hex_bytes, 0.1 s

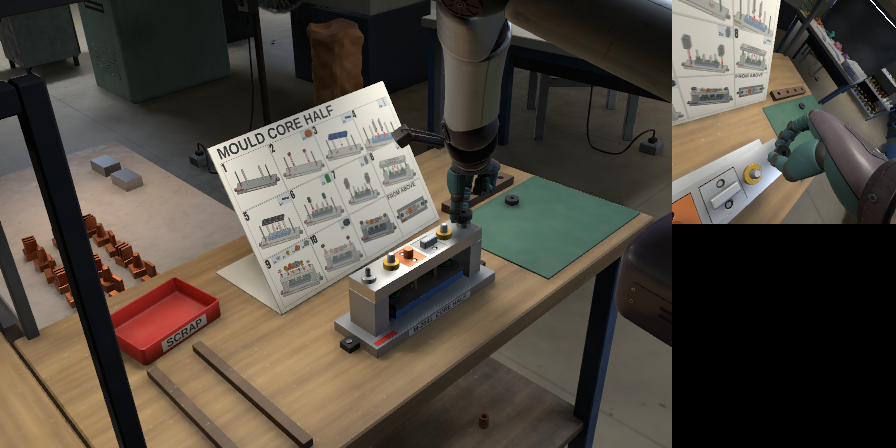R 181 574 1007, -1 100 0, 26 0 97, 12, tips 26 34 123, 23 58 125, 11 63 125, -10 42 56, -22 41 51. Base. Camera 702, -3 50 86, 100 6 0

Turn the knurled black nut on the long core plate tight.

7FC8027F78047FBA36FFF7ED7F7803800800800800800800800800800800800800800800800
